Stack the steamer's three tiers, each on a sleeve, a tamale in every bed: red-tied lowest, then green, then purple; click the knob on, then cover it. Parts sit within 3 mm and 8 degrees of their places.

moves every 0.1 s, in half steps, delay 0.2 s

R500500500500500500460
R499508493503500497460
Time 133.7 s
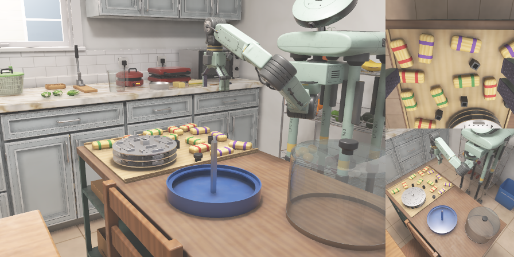C516 R522554602500600500555500416120e570531536

R496522479504502493460
R491540463507504487460e515522479
R488554452511504483460e524524473
R488562444513506482460e528520474
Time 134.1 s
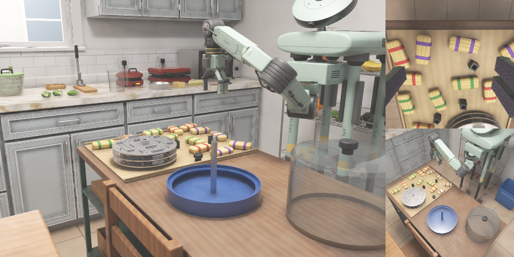C516 R521557599504600502554500416105e570533534

R487566439511506480460e524524476
R487564439511506480460e515522481
R487562442511506480460e511518486
R488550452510504484500e504520490
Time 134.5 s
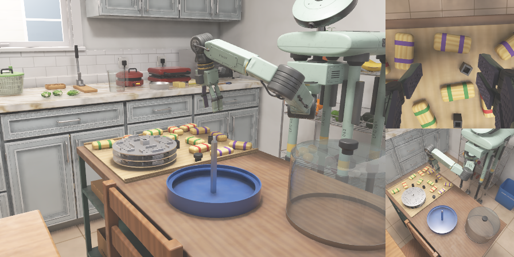C516 R519568589516598510551500414073e575538529

R491540463507502487500e500514494
R496522479e500500500
R499508493e501494501
R500500500500500500500
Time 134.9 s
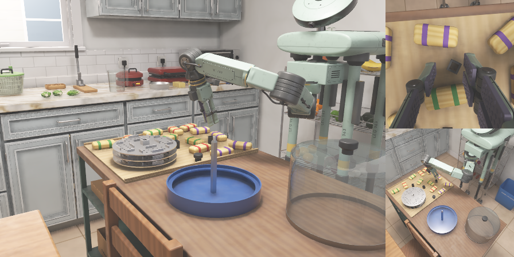C516 R516581578530594517548500412033e576542527

hold
R500500500
B505499500
B517498500
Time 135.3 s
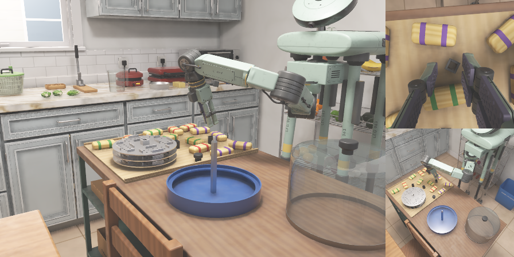C516 R516581577530594517548500412033e577542527

B532496500
B545494500
B553492500
B555492500
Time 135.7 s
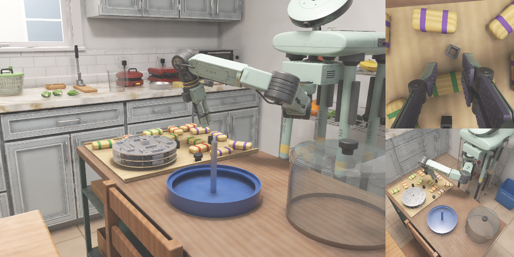C516 R508581573530594517548500412033e571542524

B551493500
B540495500
B525496500
hold
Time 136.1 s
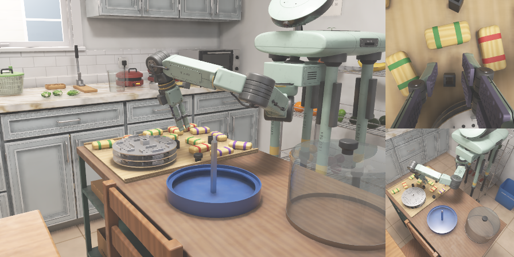C516 R487581563530594517548500412033e550542514

hold
hold
hold
hold
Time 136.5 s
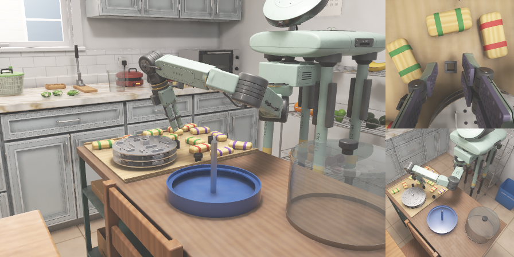C516 R484581562530594517548500412033e544542511

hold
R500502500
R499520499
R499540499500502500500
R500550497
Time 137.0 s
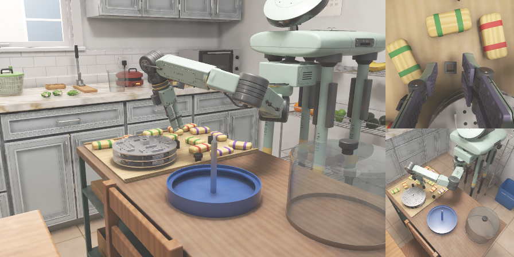C516 R484581562530594517548500412033e544542511

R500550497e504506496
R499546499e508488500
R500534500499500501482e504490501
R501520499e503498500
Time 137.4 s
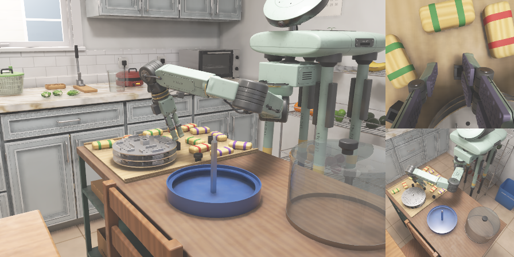C516 R483591561530594517547500412033e544545510

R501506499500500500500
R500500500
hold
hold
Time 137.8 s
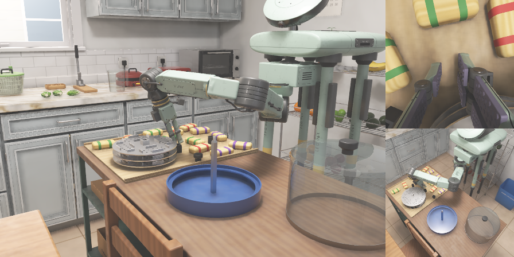C516 R483596561530594516547500412018e545544510

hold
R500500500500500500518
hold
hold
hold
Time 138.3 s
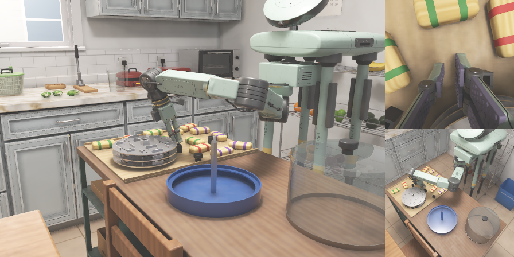C516 R483595561530594516547500412016e545544510

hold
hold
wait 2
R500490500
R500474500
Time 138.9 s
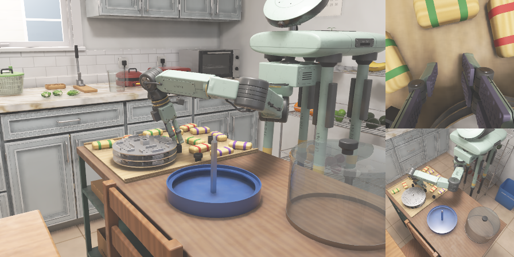C516 R483595561530594516547500412033e545544510

R500462500
R500460500
R500470500
hold
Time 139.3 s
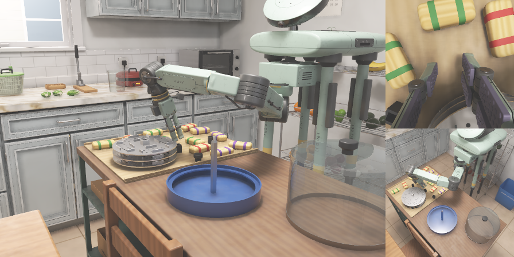C516 R483591561530594516547500412033e545542511

R500498500
hold
hold
R510500504500492500500
R520500508500480500500
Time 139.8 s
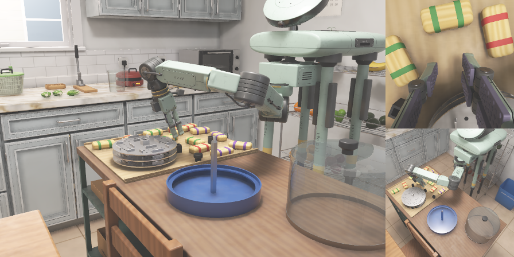C516 R483587561530594516547500412033e545541511

R530500512500472500500
R537500517500466500500
R540500519500462500500e554480488
R540500519501462499500e556484488
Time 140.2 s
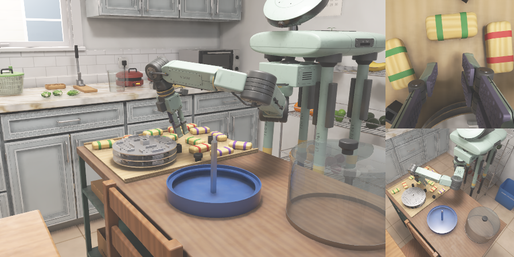C516 R488587563527594520560500420033e550540509

R541500518501462499500e549510481
R540500517500462500500e549518481
R540500517500462500500e555504487
R540500517501462499500e552510487
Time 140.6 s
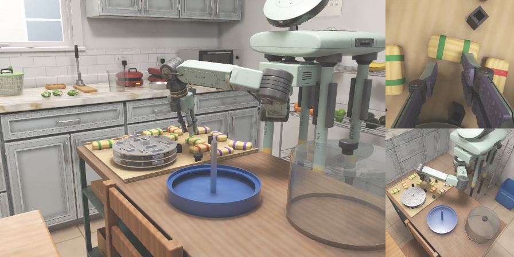C516 R496587567521594526578500438033e561538506

R540498517501464499500e548520485
R538500518500464500500e552510490
R540500517500462500500e561494498
R540500517501462499500e567484504
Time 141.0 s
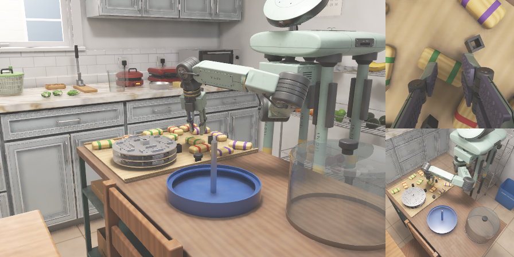C516 R505587571513594531593500462033e572540503

R540500517501464499500e564484507
R538500518500464500500
R531500514500470500500e548498505
R523500508501480499500e531510500
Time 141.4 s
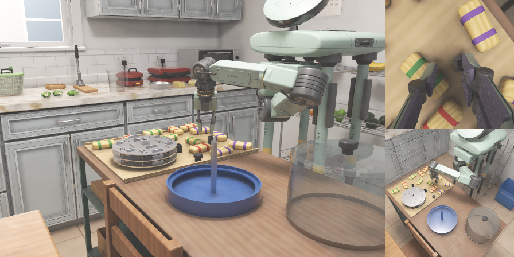C516 R514587575502594534600500493033e586538504

R510500504501490499500e511510497
Re503504497
hold
hold
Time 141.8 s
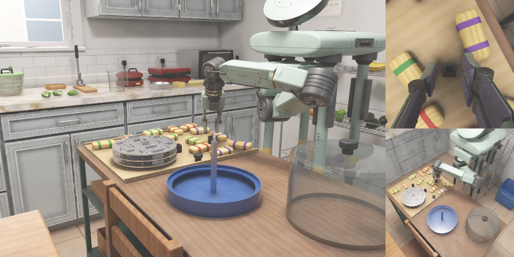C516 R518587577498594534600500507033e593538504

R500518494500502500500
R500536492500504500500
R500540494
R500534500
R500518500
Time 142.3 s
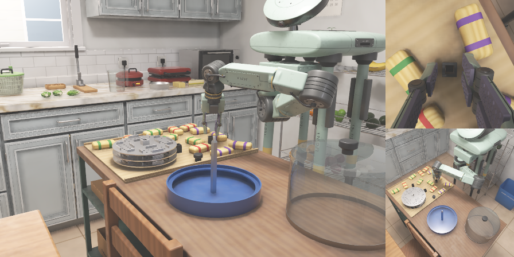C516 R518590576498594534600500506033e593540504

R500506500
hold
R500500500500500500482
hold
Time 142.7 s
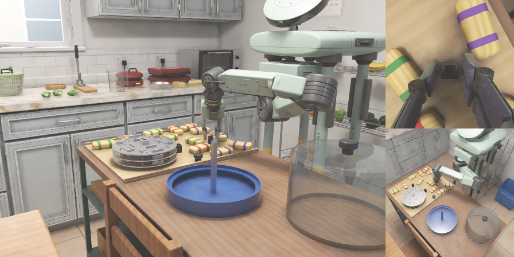C516 R518595576499594534600500505033e593542503

hold
hold
hold
hold
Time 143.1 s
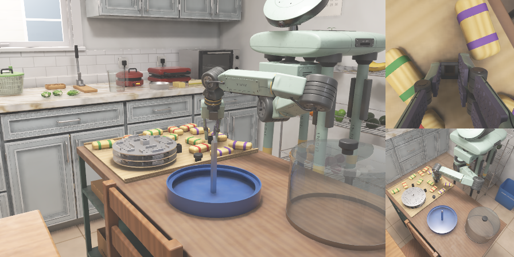C516 R518595576499594534600500505022e593542503

hold
R500500500500500500504
hold
hold
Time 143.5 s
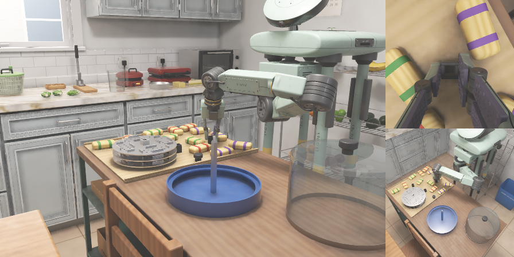C516 R518595576499594534600500505022e593542503

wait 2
R500476500
R500448497
R500424492500498500500e510470513
R501410482
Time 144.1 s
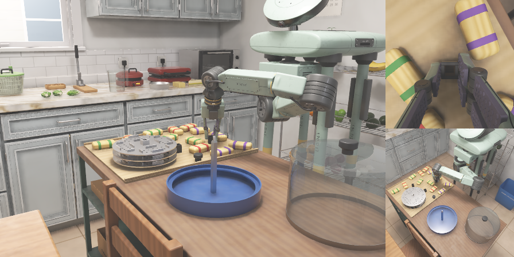C516 R518594576499594534600500505022e593542503

R501410462500496500500
R500422441500492500500
R499442421501488499500
R499456407501488499500
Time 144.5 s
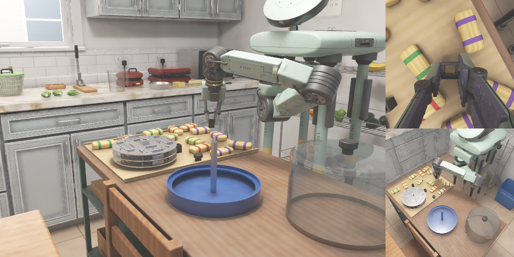C516 R518575571497594534600500507022e596537506

R499472398500488500500e533508504
R499478395497486500500
R501482394499486499500
R499482393499486499500
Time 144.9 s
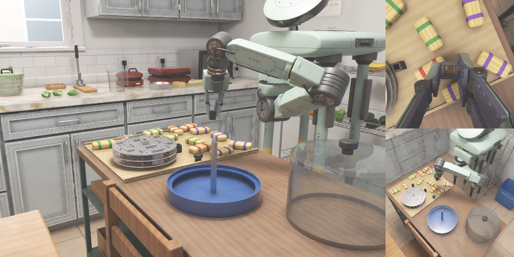C516 R518566555495594535599500514022e603538506

R498482391499486499500
R498482394497486500500e503496503
R499482393497484500500e500494503
R501482394497484500500e492494500
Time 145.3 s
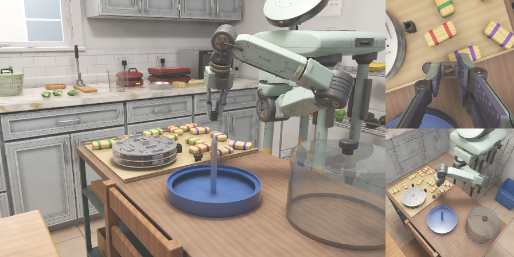C516 R518560529491594534597500526022e606540506

R499480393497486500500e483494497
R498482394499486499500e477492497
R498482391500486500500e467488496
R499482393497486500500
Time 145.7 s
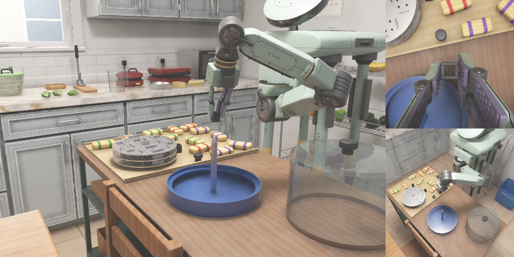C516 R518556507487594532593500536022e604539506

R498482394497486500500
R498482394497486500500e446474500
R496484393499484499500e439458510
R498486400497486500500e434452516
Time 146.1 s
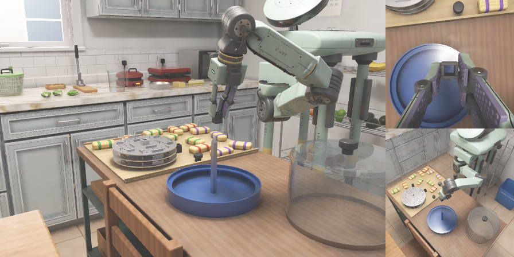C516 R518551484484594531589500546022e596537505

R499504426497490500500e452472512
R500522458496494499500
R500522480
hold
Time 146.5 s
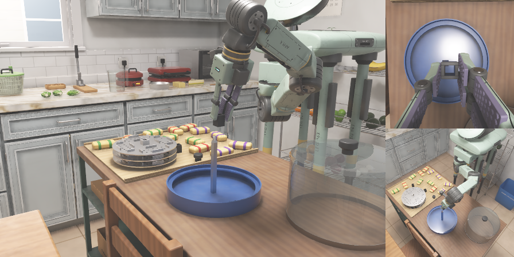C516 R518549465481593530585500553022e583529508

hold
hold
R492506511
R486514523
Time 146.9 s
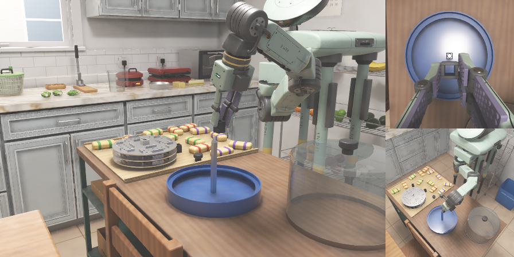C516 R518552462482594529584500554022e583530507

R487518521
R493522513
R496524504
R499526501
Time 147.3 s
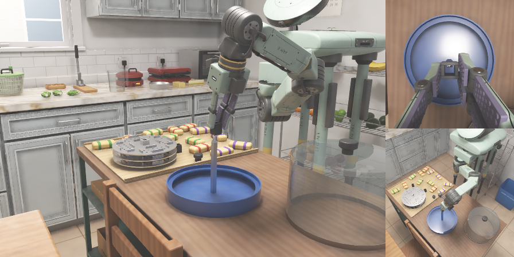C516 R516554465482594528584500554022e586531507

R500528500
R500534500
R500548500
R500564500
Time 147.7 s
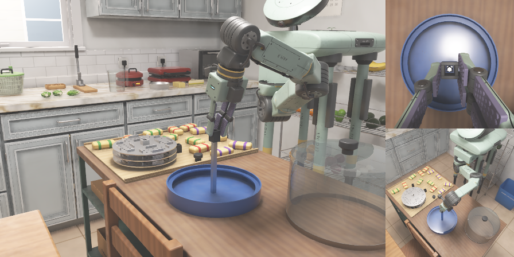C516 R515560466482594529584500554022e589533506

R500574500
R500574500
R501572499
R500574500
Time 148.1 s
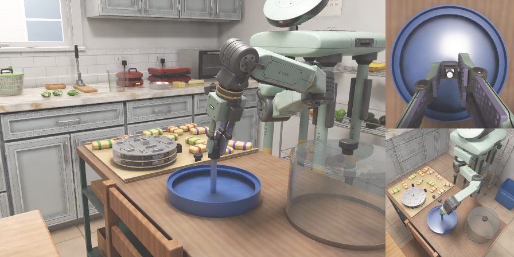C516 R515573466482594529584500554022e593539504

R500570500
R500562500e513524496
R500546500e510516499
R500528500
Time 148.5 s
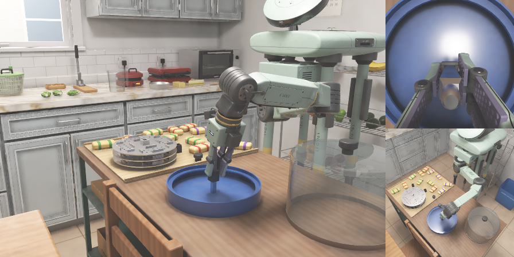C516 R515589466482594529584500555022e597547502

R500514500
R501504499500500500511
hold
hold
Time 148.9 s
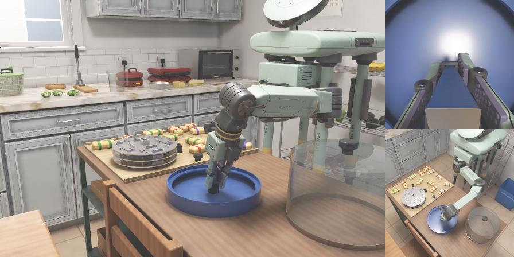C516 R515596466482594529584500554022e598550502

hold
hold
hold
R500474500
R500444500
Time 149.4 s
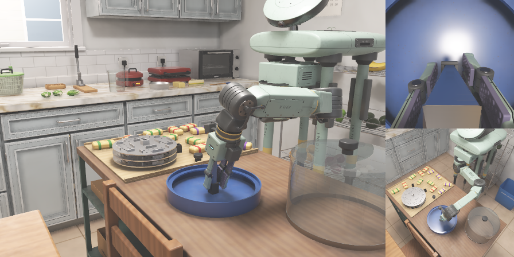C516 R515596466482594529584500554033e598550502

R499418501
R499404501
R500398500
R499398501
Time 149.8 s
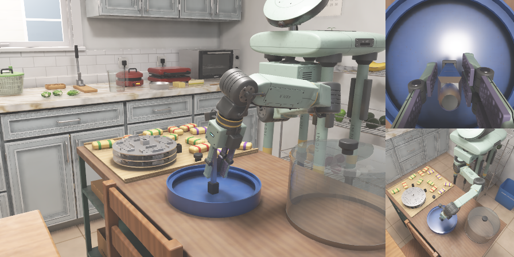C516 R515585466481594529584500555033e597545503

R494398506
R487402516
R469422537e469456517
R450450557500500500503e478464517
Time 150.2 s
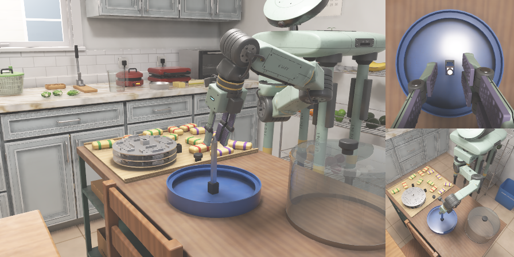C516 R515563466481594529584500555033e590535505

R437488573
R431518581500500500500
R430534580
R430540580500500500500e487518490
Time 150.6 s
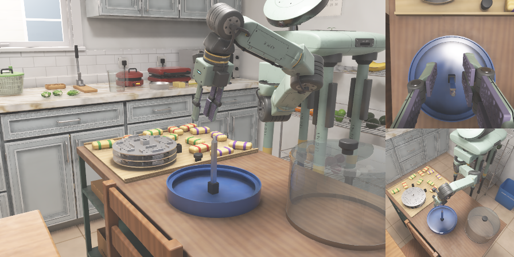C516 R505552477482594528584500555036e585528508

R430542580e477528486
R431540578
R434538578
R434538578e460528489
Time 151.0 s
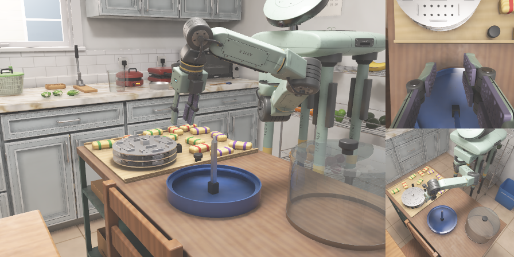C516 R490560495482594528584500555036e582531507

R433540580e452532489
R433540577500500500500e449520498
R433538577
R434536576499500501500
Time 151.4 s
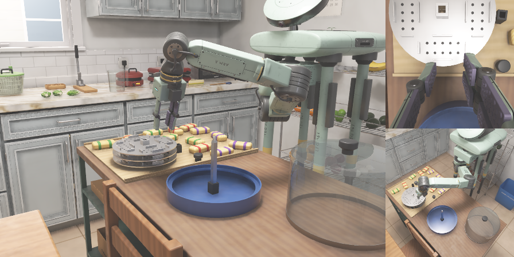C516 R476568512482594528584500554036e573536505

R450530560
R465520541
R482510521
hold
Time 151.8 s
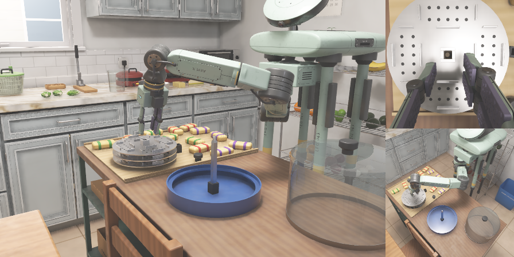C516 R462576527482595527584500554036e561538506

hold
hold
hold
R499516499
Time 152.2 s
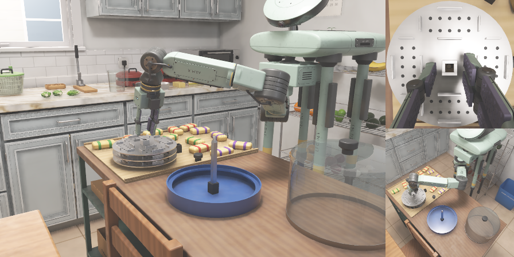C516 R460577530482595527584500555036e559538507

R499530499
R500534500
R500530500
R500518500
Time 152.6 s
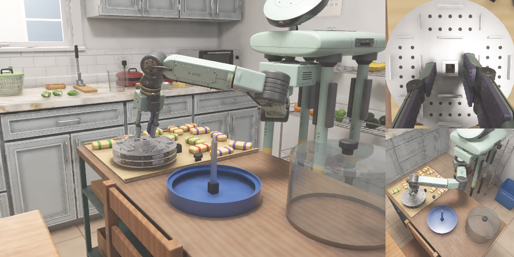C516 R460580530482594527584500554036e559540506

hold
hold
R500500500500498500478
R500500500
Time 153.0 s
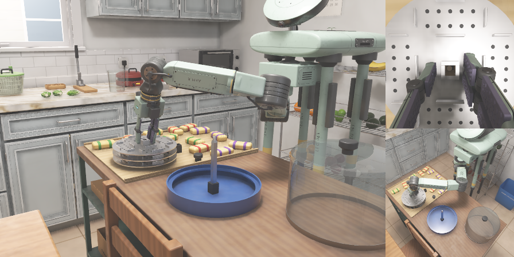C516 R460584530482594527584500555036e560542505

hold
hold
hold
hold
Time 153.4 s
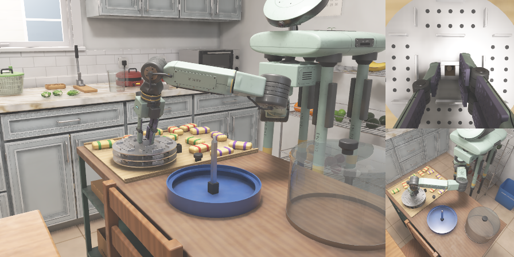C516 R460584530482594527583500555024e560542505

hold
hold
hold
hold
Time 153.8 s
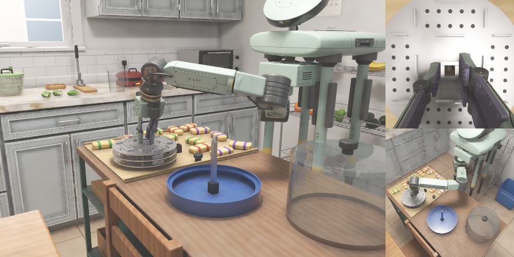C516 R460584530482594527583500555024e560542505

R501476499
R504452496
R513434487
R524428473500502500500e511486503
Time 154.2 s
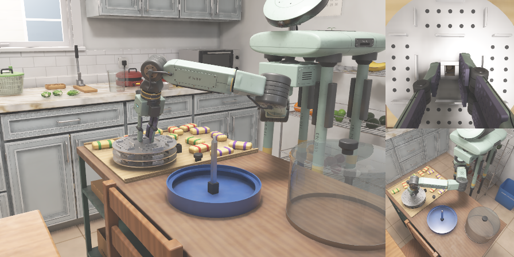C516 R460583530482594527583500555024e560541505

R542436449e524502493
R559452432
R569460422
R570464420
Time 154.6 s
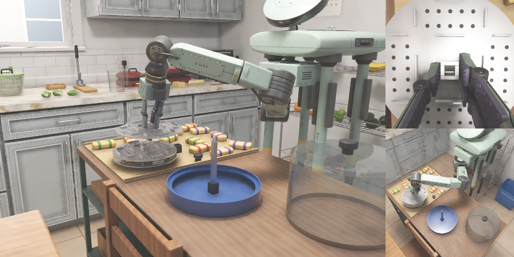C516 R465569524482595527584500555024e563538506

R569464419
R569464419
R569464422e541480507
R570464420e534478508
